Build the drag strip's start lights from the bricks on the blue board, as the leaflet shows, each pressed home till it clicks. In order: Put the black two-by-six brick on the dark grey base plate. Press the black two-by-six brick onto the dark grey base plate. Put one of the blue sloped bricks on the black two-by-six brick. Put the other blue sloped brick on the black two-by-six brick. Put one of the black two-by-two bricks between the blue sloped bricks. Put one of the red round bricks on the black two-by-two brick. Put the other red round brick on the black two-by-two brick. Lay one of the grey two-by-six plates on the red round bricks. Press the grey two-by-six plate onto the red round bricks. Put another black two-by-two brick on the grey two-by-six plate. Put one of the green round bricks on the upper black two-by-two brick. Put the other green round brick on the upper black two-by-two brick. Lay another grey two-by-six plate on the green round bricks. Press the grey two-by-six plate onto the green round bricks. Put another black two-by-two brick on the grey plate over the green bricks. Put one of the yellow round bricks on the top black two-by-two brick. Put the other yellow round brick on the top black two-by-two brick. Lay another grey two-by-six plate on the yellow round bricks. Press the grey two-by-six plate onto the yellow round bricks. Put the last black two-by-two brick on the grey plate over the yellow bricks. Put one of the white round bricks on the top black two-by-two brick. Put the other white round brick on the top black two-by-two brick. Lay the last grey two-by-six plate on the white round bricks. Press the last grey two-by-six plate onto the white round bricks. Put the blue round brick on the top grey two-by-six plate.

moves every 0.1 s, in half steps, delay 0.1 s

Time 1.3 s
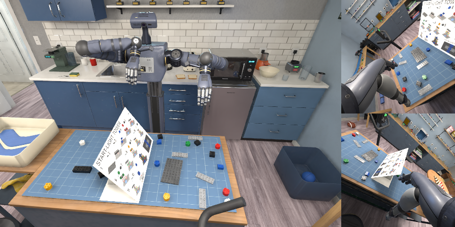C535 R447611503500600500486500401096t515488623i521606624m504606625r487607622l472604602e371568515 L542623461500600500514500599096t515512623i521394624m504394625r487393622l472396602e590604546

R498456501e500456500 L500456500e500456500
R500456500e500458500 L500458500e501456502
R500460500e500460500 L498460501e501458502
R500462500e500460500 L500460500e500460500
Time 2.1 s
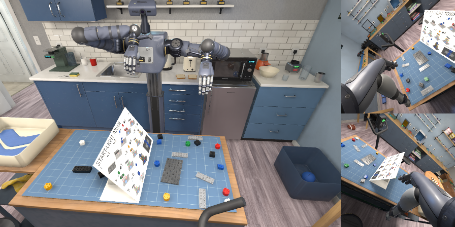C535 R447594503500600500486500401096t515488623i521606624m504606625r487607622l472604602e371550515 L543607461500600500514500599096t515512623i521394624m504394625r487393622l472396602e590585547

R500500500 L500498500
hold
hold
hold
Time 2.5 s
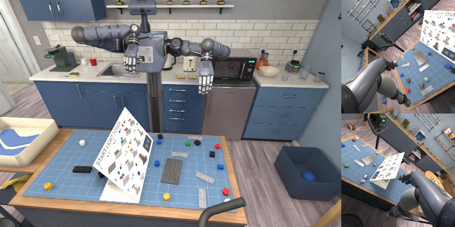C535 R447594503500600500486500401096t515488623i521606624m504606625r487607622l472604602e371549515 L543606461500600500514500599096t515512623i521394624m504394625r487393622l472396602e590584547

hold
Li498500500m500512501r500507501l500501500
Li496500500m500543488r500533498l502518507
L500500500i495500500m501558464r502561474l505549500
Lm502544455r502555453l507562474
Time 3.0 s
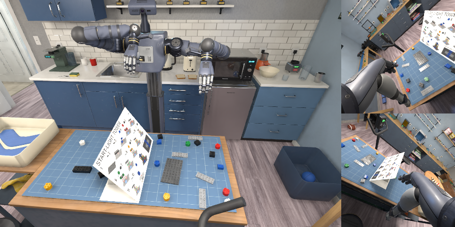C535 R447594503500600500486500401096t515488623i521606624m504606625r487607622l472604602e371549515 L542606461500600500514500599088t515512623i518395624m504424620r487416622l473406607e590584547

Li498500500m502520465r504531452l505544455
Lm501505485r502507473l503515461
Lm500502493l501500480
Lm500500495r500500495
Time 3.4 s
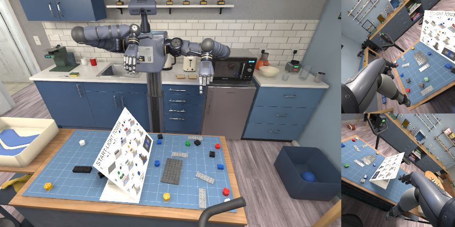C535 R447594503500600500486500401096t515488623i521606624m504606625r487607622l472604602e371549515 L543606461500600500514500599072t515512623i516395624m506456578r490460571l478461565e590584547

Lr500499495l501500496 B500500496
Ll500500498 B500500482
B500500465
R494500499 L494498499 B500500454
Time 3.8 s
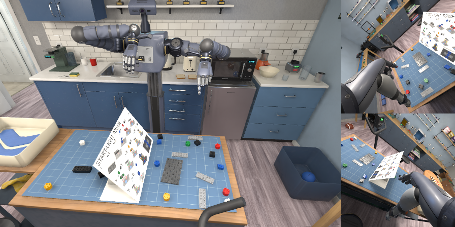C535 R445594503500600500483500402096t515488623i521606624m504606625r487607622l472604602e369549517 L539606459499600500517500598072t515512623i516395624m506456574r490459566l479461560e590584545

L490498498 B500500458
B500500472
L503500500 B500500489
R510498502 L511500504 B502500493
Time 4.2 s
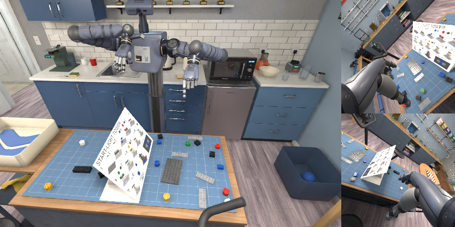C535 R433594505501600500472500404096t515488623i521606624m504606625r487607622l472604602e361549528 L521606451500600501528499596072t515512623i516394624m506456574r490459566l479461560e582584529

B505500487
B507500476
R491502495 L491500495 B509500466
B512500458
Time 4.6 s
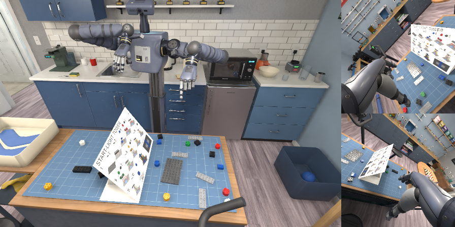C535 R431594505500600500468500405096t515488623i521606624m504606625r487607622l472604602e358549530 L516606446499600500533500595072t515512623i516394624m506456574r490459566l479461560e580584523

B515499450
L497500500 B516499443
B517499438
B519499434
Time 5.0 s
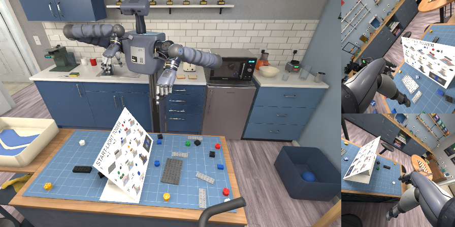C535 R413594504500600500453500412096t515488623i521606624m504606625r487607622l472604602e347549540 L488606432500600501547500588072t515512623i516394624m506456574r490459566l479461560e565584500

B521499428
R494500502 L494498499 B522498423
B522498420
B523498420
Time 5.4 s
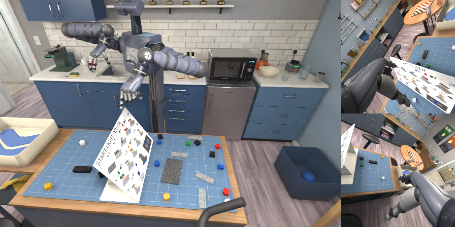C535 R391594508500600500435500424096t515488623i521606624m504606625r487607622l472604602e334549557 L448606421500600501566500576072t515512623i516394624m506456574r490459566l479461560e539584471

B524498420
B524498419
B523498419
R498500501 B522498421
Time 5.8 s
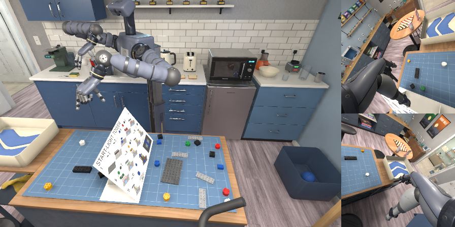C535 R367594517500600500418500443096t515488623i521606624m504606625r487607622l472604602e325549579 L402606419500600501582500557072t515512623i516394624m506456574r490459566l479461560e502584445

B521498424
B520498429
B519498434
B518498439
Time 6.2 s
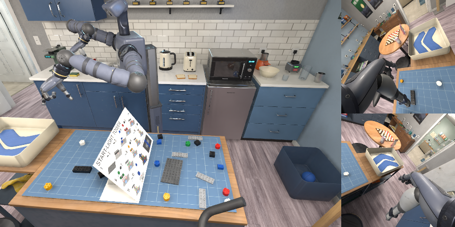C535 R348594532500600500407500463096t515488623i521606624m504606625r487607622l472604602e321549602 L359606428500600500593499537072t515512623i516394624m506456574r490459566l479461560e462584431

B516499445
B514499452
L503500500 B512499459
R504498499 B509499466
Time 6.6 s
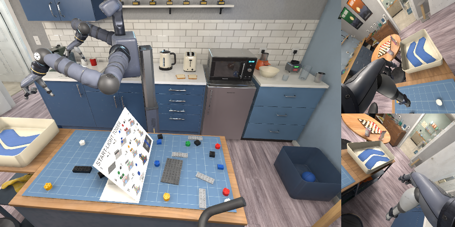C535 R337594544500600500402500478096t515488623i521606624m504606625r487607622l472604602e321549618 L331606440500600500598499522072t515512623i516394624m506456574r490459566l479461560e432584426

L504498499 B507499475
L506498498 B504499484
R503500497 B502499492
hold
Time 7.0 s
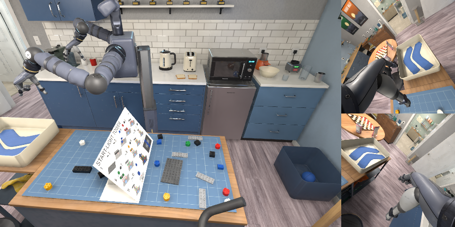C535 R333594549500600500401500484096t515488623i521606624m504606625r487607622l472604602e322549626 L321606446501600500599499515072t515512623i516394624m506456574r490459566l479461560e418584425

L504500499
hold
hold
hold
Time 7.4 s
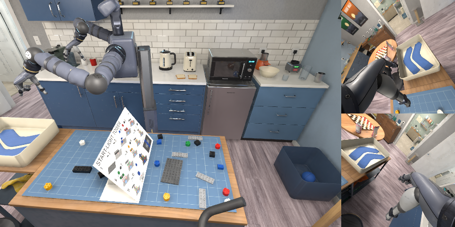C535 R333594549500600500401500485096t515488623i521606624m504606625r487607622l472604602e323549626 L321606446500600500599500515072t515512623i516394624m506456574r490459566l479461560e418584425

hold
hold
hold
L495526491501516494500t500494502i500506502 B500500500
L488554482501534489500t500488501i500511501
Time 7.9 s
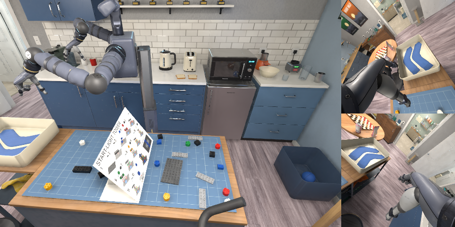C535 R333594549500600500401500485096t515488623i521606624m504606625r487607622l472604602e323549626 L321606446500600500599500515072t515512623i516394624m506456574r490459566l479461560e417584425

L483580470502550486500i500512501
L487596462502560486500t500489500i500511500
L504602451501564489500t500489500i500512500
L526596440502566496500t500488500i500512500
